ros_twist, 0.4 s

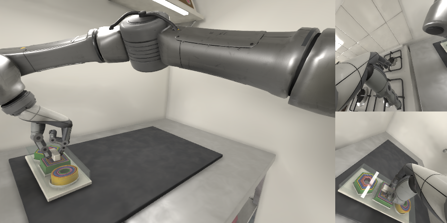R 706 -329 72, 0 0 -100, -47 -88 -1, 2, tips 17 38 133, 17 64 135, 7 48 68, -11 47 60. L 673 1 255, 0 0 -100, -100 0 0, 104, tips 9 10 133, 25 -112 135, 7 -113 135, -11 -113 131. Base. Camera 291 8 320, 28 -93 -23, -95 -30 9

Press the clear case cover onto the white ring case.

right_twist: {linear: {x: 0.003, y: -0.002, z: 0.029}, angular: {x: 0.00, y: 0.00, z: 0.00}}
right_gripper: {position: 0.003}
right_thumb: {thumb_x: -0.004, thumb_y: -0.040, thumb_z: 0.012}
right_index: {index_x: -0.006, index_y: 0.041, index_z: 0.014}
right_middle: {middle_x: 0.000, middle_y: 0.000, middle_z: 0.000}
right_ring: {ring_x: 0.000, ring_y: 0.000, ring_z: 0.000}
left_twist: {linear: {x: 0.003, y: -0.001, z: -0.002}, angular: {x: 0.00, y: 0.00, z: 0.00}}
left_gripper: {position: 0.104}
left_thumb: {thumb_x: 0.000, thumb_y: 0.000, thumb_z: 0.000}
left_index: {index_x: 0.000, index_y: 0.000, index_z: 0.000}
left_middle: {middle_x: 0.000, middle_y: 0.000, middle_z: 0.000}
left_ring: {ring_x: 0.000, ring_y: 0.000, ring_z: 0.000}
cmd_vel: {linear: {x: 0.000, y: 0.000}, angular: {z: 0.000}}
